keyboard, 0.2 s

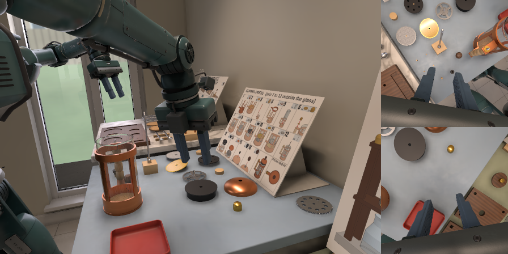R 0 184 478, 15 98 16, 88 -6 -46, 40. L -266 81 861, 35 92 -20, -47 -1 -88, 32. Base. Camera 367, -1 24 97, 100 6 0

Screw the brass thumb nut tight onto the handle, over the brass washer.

R> d26 f29 w22 k3 q3 j1 L> a6 r16 w36 q9 l1
